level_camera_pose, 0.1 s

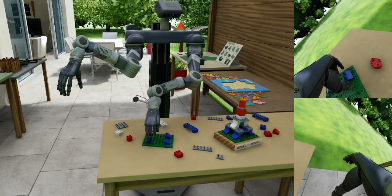R -349 335 1061, 0 100 0, -29 0 -96, 96, tips 15 -12 123, 21 106 124, 4 106 125, -13 107 122, -28 104 102. L 13 589 1070, 0 100 0, 15 0 99, 28, tips 15 -17 125, 15 -77 125, 7 -44 74, -10 -41 65, -22 -40 58. Base. Camera 632, 0 33 94, 100 0 0
R413584515500600500471500404096t500500500i500500500m500500500r500500500l500500500 L503647518500600500515500599028t500500500i500500500m500500500r500500500l500500500 B500500500

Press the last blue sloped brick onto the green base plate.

L507641520500600500522500598029i500499500r500500501
